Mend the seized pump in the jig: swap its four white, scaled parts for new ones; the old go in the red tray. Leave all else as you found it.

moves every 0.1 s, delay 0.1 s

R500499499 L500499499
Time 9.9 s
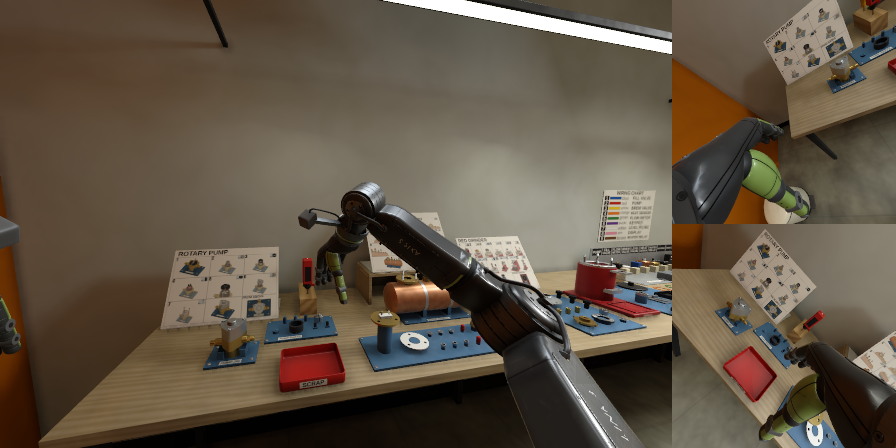C506 R499552373501600500453500588096t515488623i521606624m504606625r487607622l472604602e569546329 L396551308500600500548500412096t515512623i521394624m504394625r487393622l472396602e381541225 E472506

R500497499 L500497499
R501492499e500493500 L501492499e500493500
R501485499e501486500 L501485499e500486500
R501479499e500481500 L501479499e500481500
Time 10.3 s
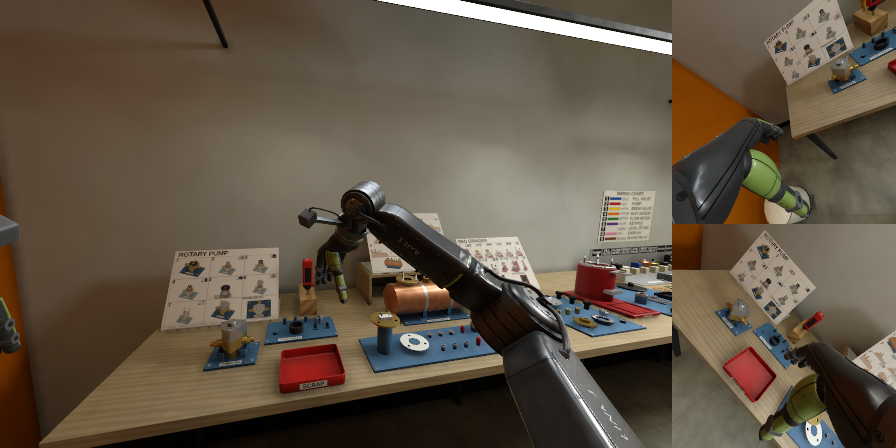C506 R499551373501600500453500588096t515488623i521606624m504606625r487607622l472604602e568547329 L396550308500600500547500412096t515512623i521394624m504394625r487393622l472396602e381542225 E472506

R500475499e498478500 L500475499e501478501
R500473499e497477500 L500473499e501477502
R500477499e499479500 L501476499e500479501
R500478499e500479500 L501478499e500479500
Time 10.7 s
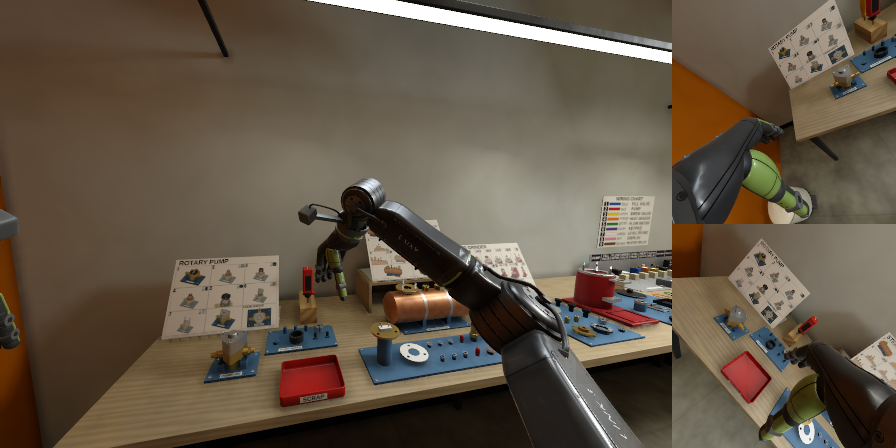C506 R499550373501600500453500588096t515488623i521606624m504606625r487607622l472604602e568545329 L396549308500600500547500412096t515512623i521394624m504394625r487393622l472396602e381540226 E472506

R501478499e500479500 L500479499e500479500
R501479499e500480500 L500479499e500480500
R501480499e500481500 L500480498e500481500
R500479499e500481500 L500480498e500481500
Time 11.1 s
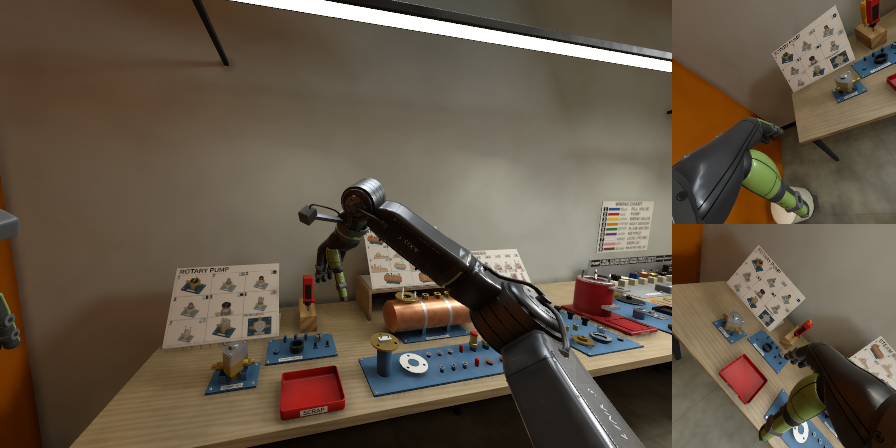C506 R499550373501600500453500588096t515488623i521606624m504606625r487607622l472604602e568545329 L396549308500600500547500412096t515512623i521394624m504394625r487393622l472396602e381540226 E472506

R500479498e500480500 L501480499e500481500
R500480498e500481500 L501480499e500481501
R501480499e500481500 L501480499e500481501
R501483499e501483501 L500483499e499482500
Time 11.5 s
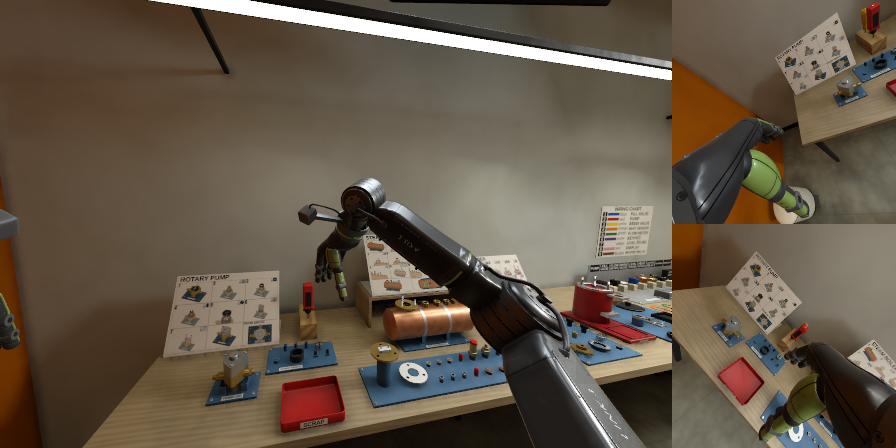C506 R499550373501600500453500588096t515488623i521606624m504606625r487607622l472604602e568545329 L397549308500600500547500412096t515512623i521394624m504394625r487393622l472396602e381540226 E472506

R501489499e502487501 L500489499e498486499
hold
R500499499
hold
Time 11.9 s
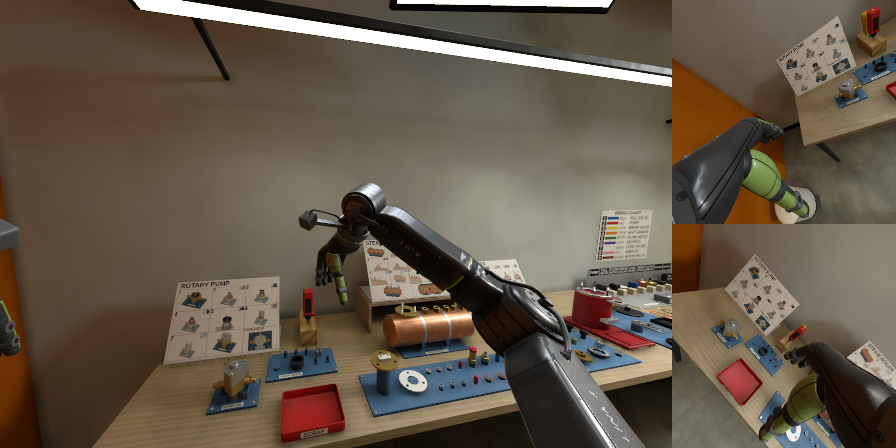C506 R499552373501600500453500588096t515488623i521606624m504606625r487607622l472604602e569547329 L396551308500600500547500412096t515512623i521394624m504394625r487393622l472396602e380541225 E472506

hold
hold
B501500500
B505501498
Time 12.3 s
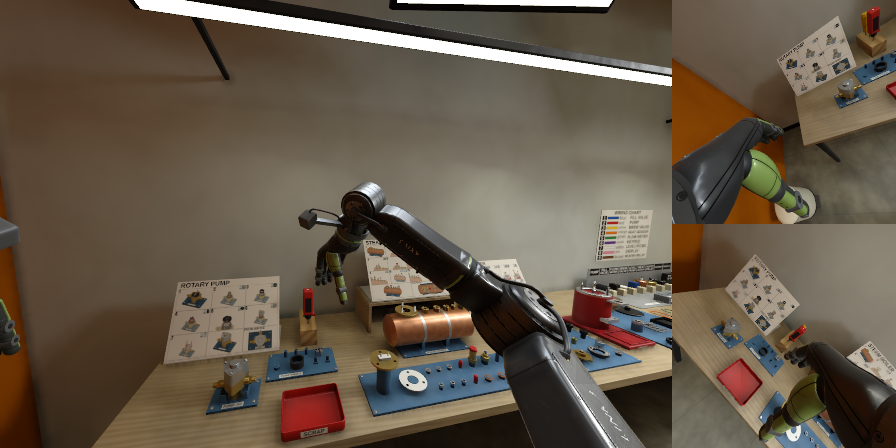C506 R499552373501600500453500588096t515488623i521606624m504606625r487607622l472604602e569546329 L396551308500600500547500412096t515512623i521394624m504394625r487393622l472396602e380541225 E472506

B512503494
B520506491
B528508488
B535509485
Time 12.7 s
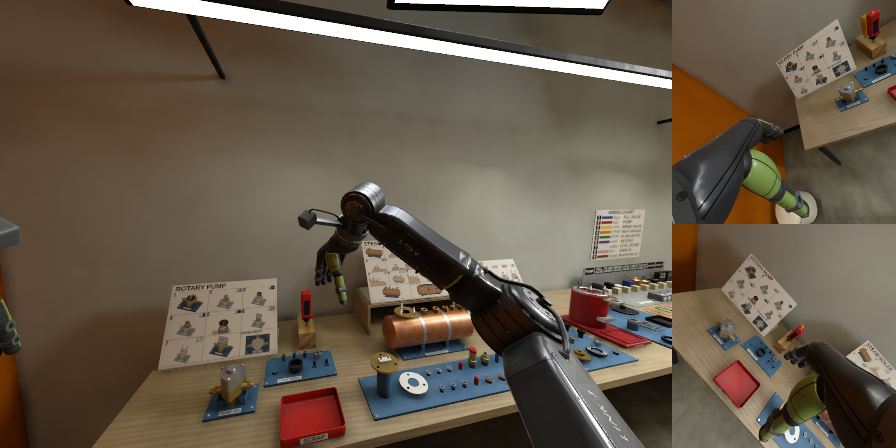C506 R499552373501600500453500588096t515488623i521606624m504606625r487607622l472604602e568546330 L396550308500600500548500412096t515512623i521394624m504394625r487393622l472396602e380541226 E472506

B540510482
B545511480
B550513479
B553514477
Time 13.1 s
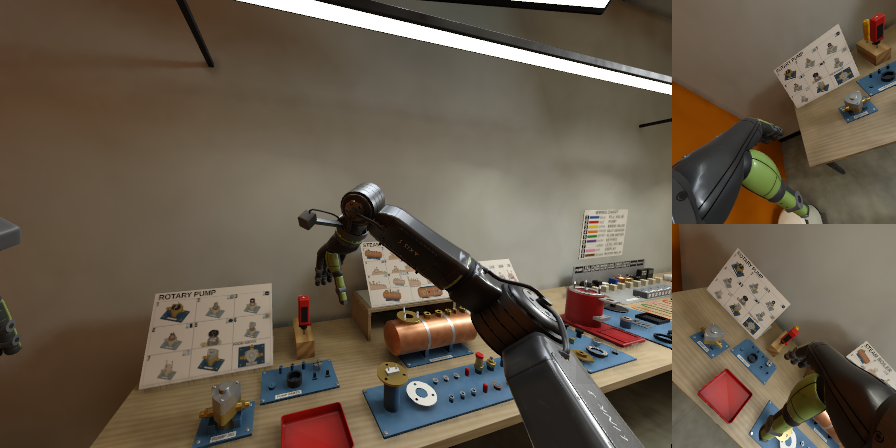C506 R499552373501600500453500588096t515488623i521606624m504606625r487607622l472604602e568546330 L396551308500600500547500412096t515512623i521394624m504394625r487393622l472396602e380541226 E472506

B555514476
B557514475
B558514475
B556514475
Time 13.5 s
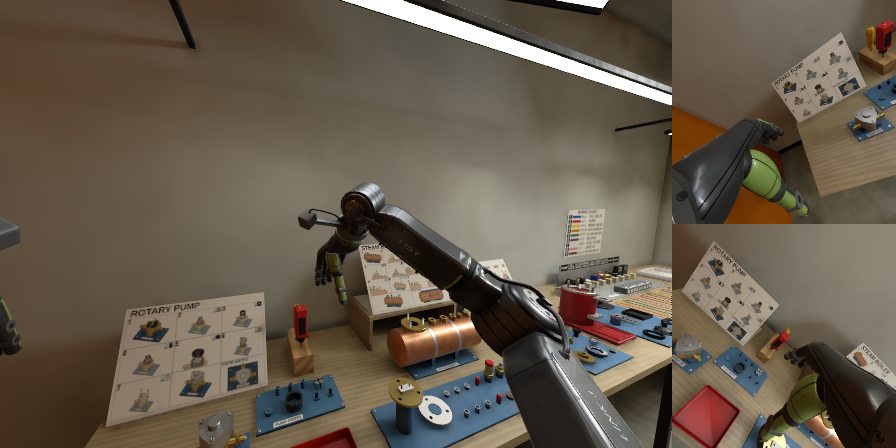C506 R499552373501600500453500588096t515488623i521606624m504606625r487607622l472604602e569546329 L396551308500600500547500412096t515512623i521394624m504394625r487393622l472396602e381541225 E472506

B554513476
B551513478
B547512480
B542511481
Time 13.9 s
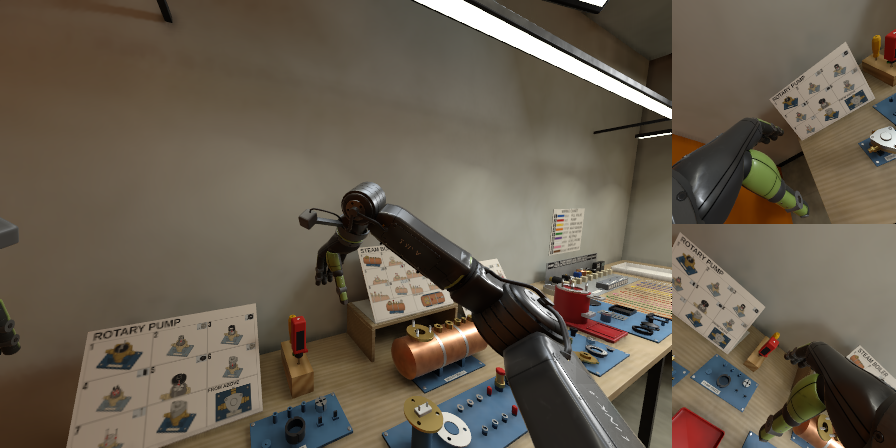C507 R499552372501600500453501588096t515488623i521606624m504606625r487607622l472604602e569546329 L397551307500600500547500412096t515512623i521394624m504394625r487393622l472396602e381541224 E472506

B537509483
B531508487
B524506490
B516504493
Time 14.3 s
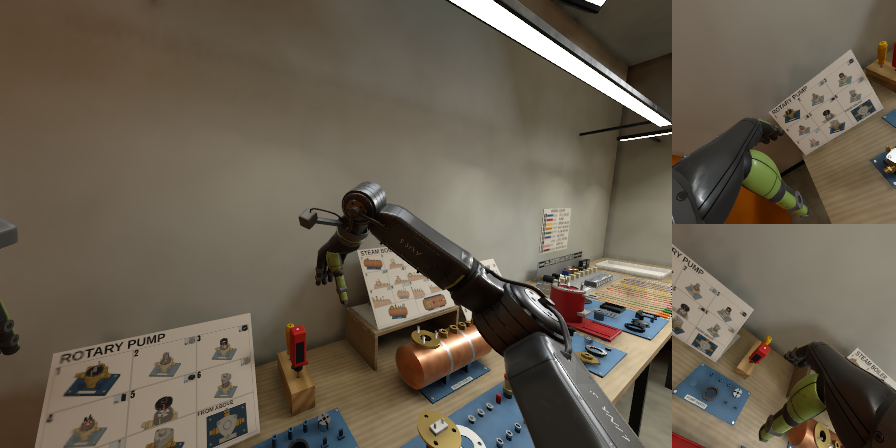C507 R500552372501600500453501588096t515488623i521606624m504606625r487607622l472604602e570546328 L397551307500600500547500412096t515512623i521394624m504394625r487393622l472396602e381541224 E472506

B508502496
hold
hold
hold
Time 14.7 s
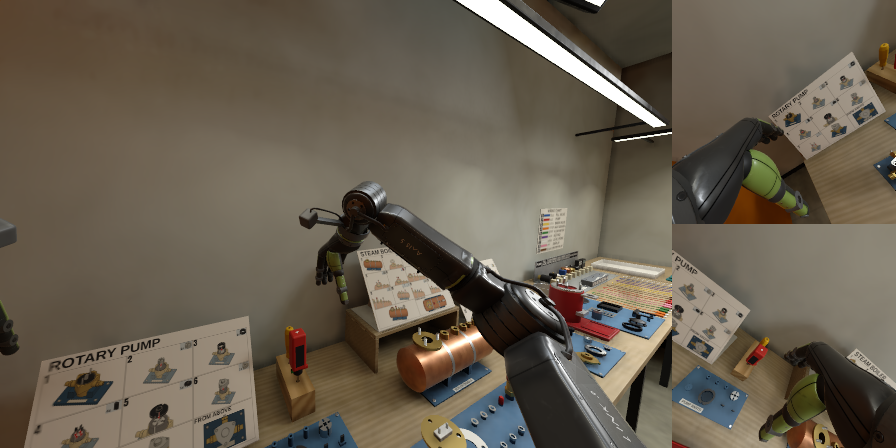C506 R500551372501600500453500588096t515488623i521606624m504606625r487607622l472604602e569546329 L397550307500600500547500412096t515512623i521394624m504394625r487393622l472396602e381541225 E472506

hold
hold
R500499500 L500499500 E505508
R501498498 L501498498 E519532
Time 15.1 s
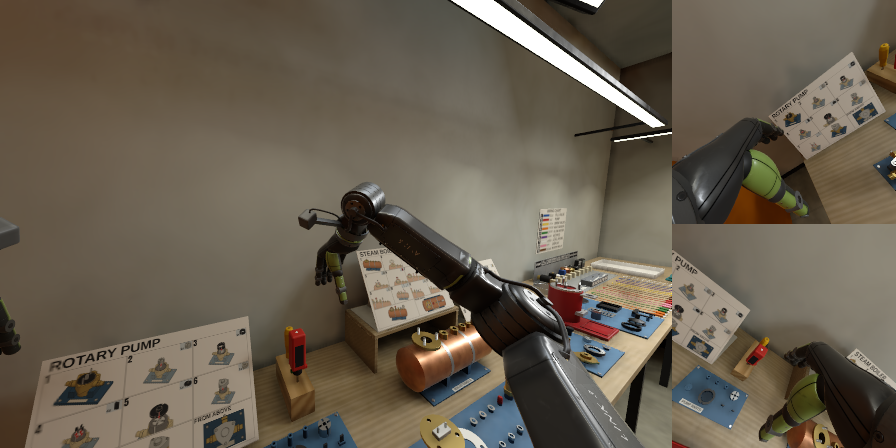C507 R500552373501600500454501589096t515488623i521606624m504606625r487607622l472604602e569546329 L397551308500600500547500412096t515512623i521394624m504394625r487393622l472396602e381541225 E472506

E537564
E553592
E561605
E557598
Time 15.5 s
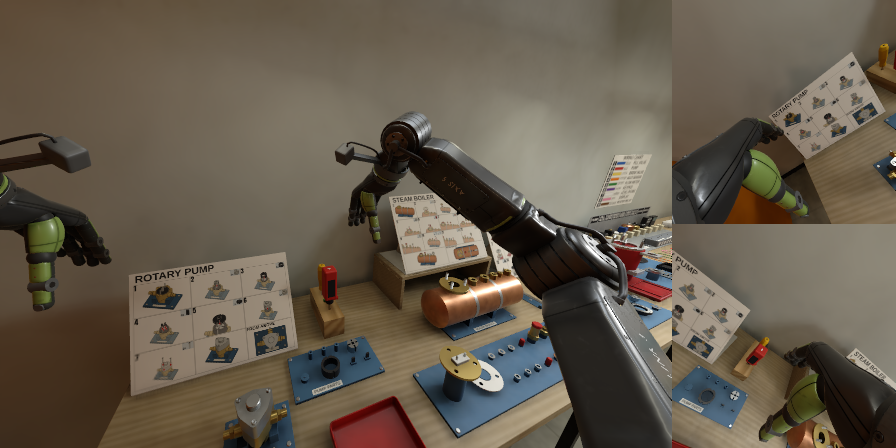C526 R529543370501600500472500596096t515488623i521606624m504606625r487607622l472604602e588538314 L415542327500600500529500404096t515512623i521394624m504394625r487393622l472396602e383533249 E484526

E542572
hold
hold
hold
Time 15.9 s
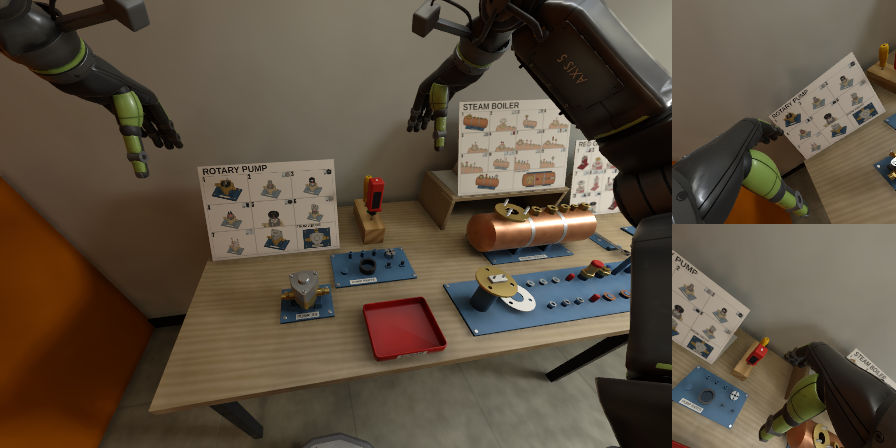C540 R549538366501600500486500599096t515488623i521606624m504606625r487607622l472604602e600532302 L430537340500600500515500401096t515512623i521394624m504394625r487393622l472396602e387527267 E492540

hold
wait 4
R499499499500500501500
R497499498500501503500
R496499498499502505500
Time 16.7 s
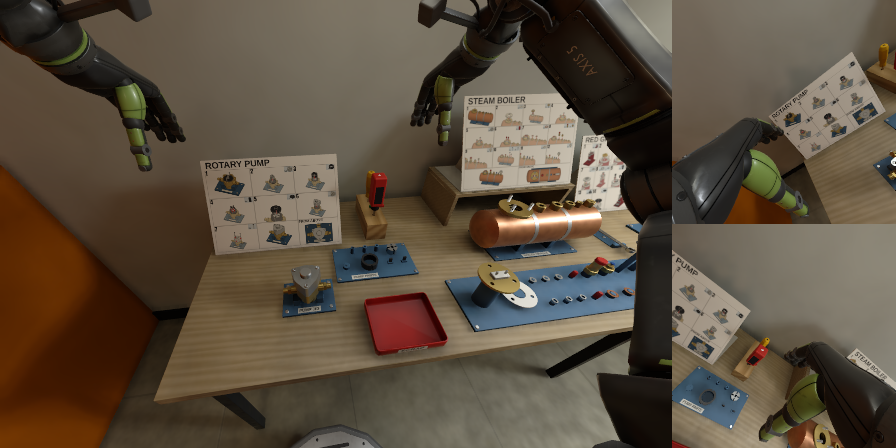C541 R549538366499600500487500599096t515488623i521606624m504606625r487607622l472604602e600533301 L431536340500600500514500401096t515512623i521394624m504394625r487393622l472396602e387527268 E492540

R494499498499502507500e502501499
R491499498498503510500e503501498
R490499497498504512500e503500498
R489499496497505513500e504501497
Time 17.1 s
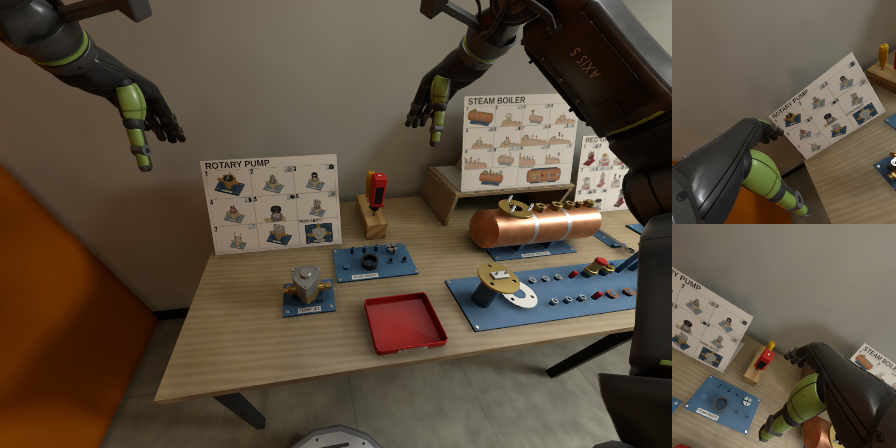C541 R544538365485599497491501600096t515488623i521606624m504606625r487607622l472604602e601533301 L431537340500600500514500401096t515512623i521394624m504394625r487393622l472396602e387527268 E492540

R487498496495505515500e503501498
R485496496494506518500e504501497
R484495495493507520500e505502497
R483494494492508522500e505503497
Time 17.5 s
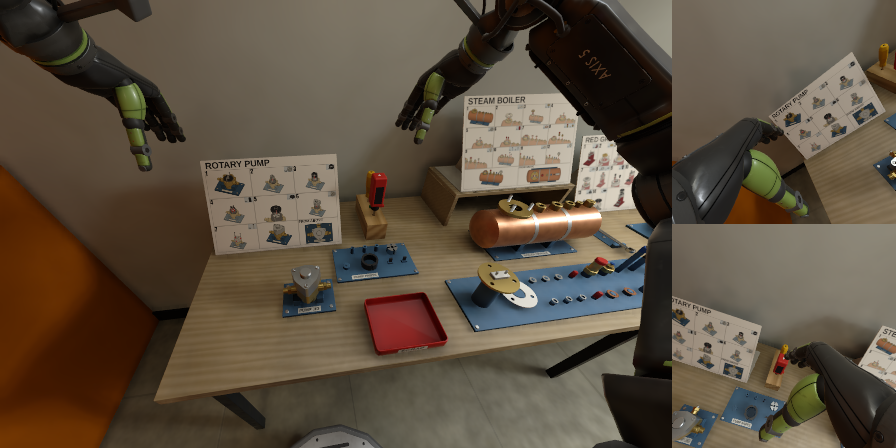C541 R537537364459591491500509600096t515488623i521606624m504606625r487607622l472604602e603533299 L431537340500600500514500401096t515512623i521394624m504394625r487393622l472396602e387527268 E492540

R483492494490509524500e506503496
R484489494488510525500e506503496
R484485494486511527500e506503496
R485484494483511529500e507503495
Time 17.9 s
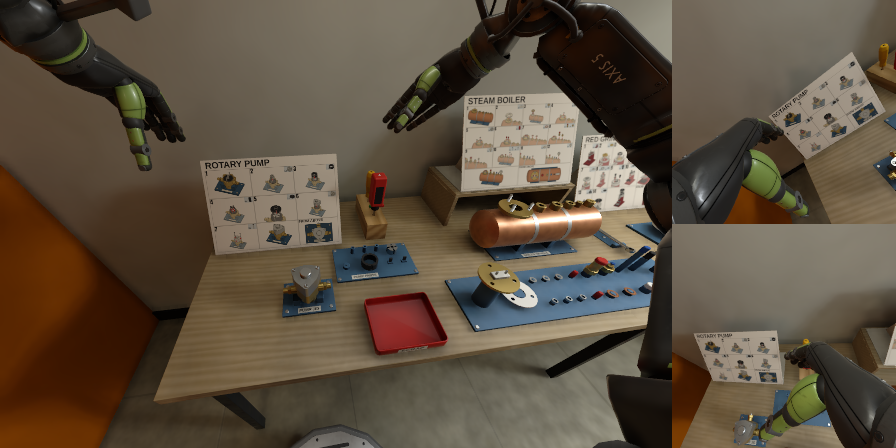C541 R528531361426566486508529596096t515488623i521606624m504606625r487607622l472604602e606534297 L431536340500600500514500401096t515512623i521394624m504394625r487393622l472396602e387527268 E492540

R487481494480512530500e507503495
R490478495478513531500e507503495
R493477497475512532500e508504494
R496474499473512533500e508503493
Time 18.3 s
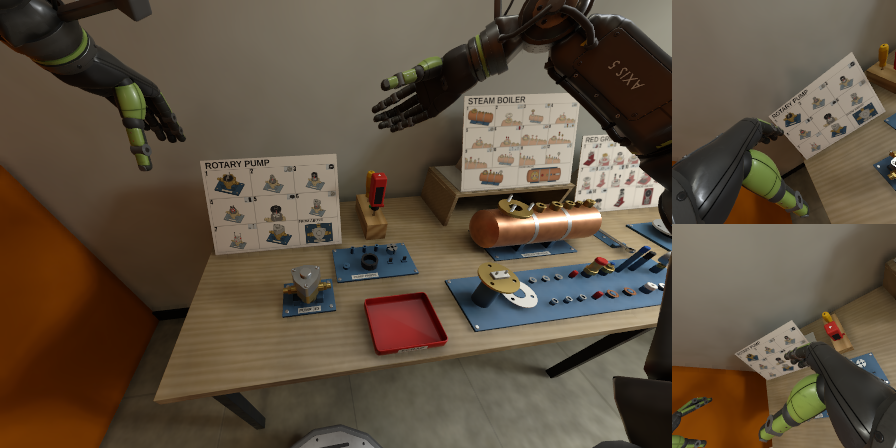C541 R522521360403519488503562578096t515488623i521606624m504606625r487607622l472604602e609536295 L431536340500600500514500401096t515512623i521394624m504394625r487393622l472396602e387527268 E492540

R500473501470513534500e507505495
R505473503467512535500e509506492
R510473506464511537500e508504493
R514473509462510538500e508505493
